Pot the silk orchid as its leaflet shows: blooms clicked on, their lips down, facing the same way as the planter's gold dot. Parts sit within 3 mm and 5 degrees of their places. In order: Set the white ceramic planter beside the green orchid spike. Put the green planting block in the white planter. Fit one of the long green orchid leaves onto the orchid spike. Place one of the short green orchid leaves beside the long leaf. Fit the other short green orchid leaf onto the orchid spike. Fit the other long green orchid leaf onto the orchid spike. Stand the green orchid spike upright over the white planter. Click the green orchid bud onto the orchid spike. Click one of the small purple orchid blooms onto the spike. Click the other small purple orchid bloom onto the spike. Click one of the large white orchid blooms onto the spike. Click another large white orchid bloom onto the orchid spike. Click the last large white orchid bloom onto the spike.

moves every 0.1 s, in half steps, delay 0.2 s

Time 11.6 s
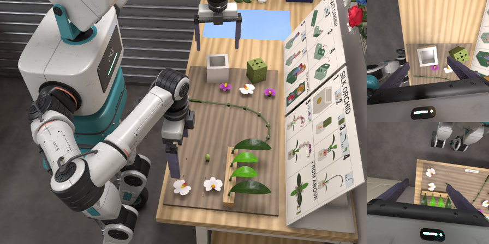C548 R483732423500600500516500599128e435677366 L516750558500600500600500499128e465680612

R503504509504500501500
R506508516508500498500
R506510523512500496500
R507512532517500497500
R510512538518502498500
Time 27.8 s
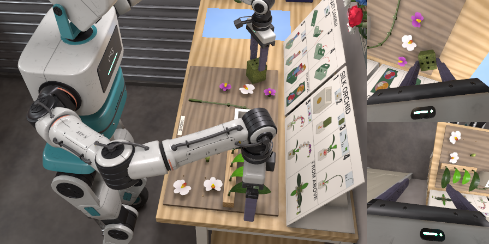C548 R528736392500600500517500599128e454680379 L553768553500600501464500593056e488683586

L500470500
L500470500e497482498
L500480500
hold
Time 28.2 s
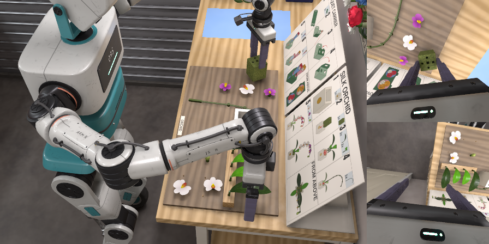C548 R528736392500600500517500599128e454680379 L553765553500600501464500593056e488682586

hold
hold
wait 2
L497484476503502492500
L494468452506506485500
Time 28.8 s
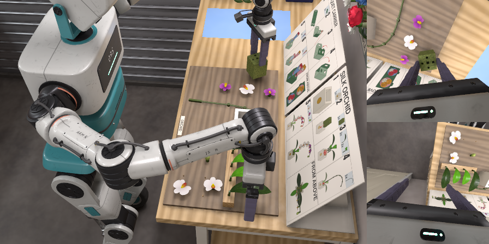C548 R528736392500600500517500599128e454680379 L553762553500600501464500593056e487680586

L489446434512512475500e487466501
L486430425516518465500
L484430417523524455500
L481438407525528452500
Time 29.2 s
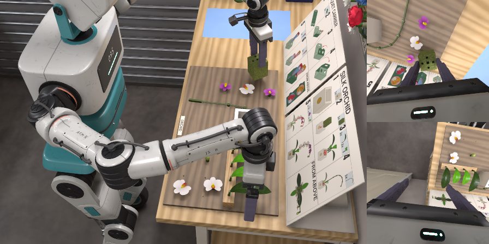C548 R528736392500600500517500599128e454680379 L552756544512599506469498595056e486675586

L478452398524530465500
L477462392519530486500e513462417
L474474388509528516500e520482414
L468480384496524541500e525508418
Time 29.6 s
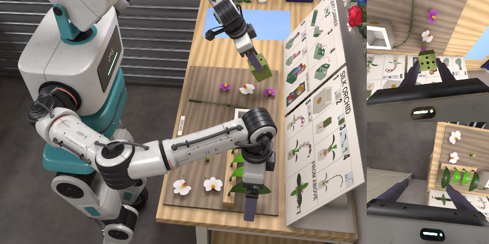C548 R527735392500600500517500599128e454680379 L548742524545588516487488598056e484664577

L465492382487520554500e530530417
L465502384483516554500
L472520406484510542500
L481536436488506528500
